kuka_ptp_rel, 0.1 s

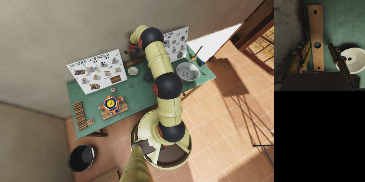R joints -1 44 25 64 1 44 80, 764 14 37, 6 1 -100, -98 -18 -6, 56. Torso joints 255. Camera 40 176 904, 40 -11 -91, -26 -97 0

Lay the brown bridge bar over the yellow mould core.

PTP_REL {A1 0.00, A2 0.27, A3 0.10, A4 -0.08, A5 0.01, A6 -0.29, A7 -0.01}
